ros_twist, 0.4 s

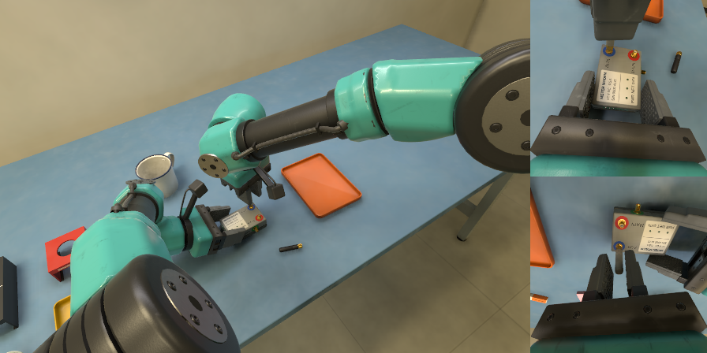R 743 37 82, 1 0 -100, -21 98 0, 20. L 728 101 34, -6 -89 -45, -100 7 -1, 60. Camera 343 240 599, 58 -36 -73, -58 -81 -6

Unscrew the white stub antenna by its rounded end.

right_twist: {linear: {x: 0.000, y: 0.000, z: 0.000}, angular: {x: 0.01, y: -0.01, z: -2.02}}
right_gripper: {position: 0.020}
left_twist: {linear: {x: 0.000, y: 0.000, z: 0.000}, angular: {x: 0.00, y: 0.00, z: 0.00}}
left_gripper: {position: 0.050}
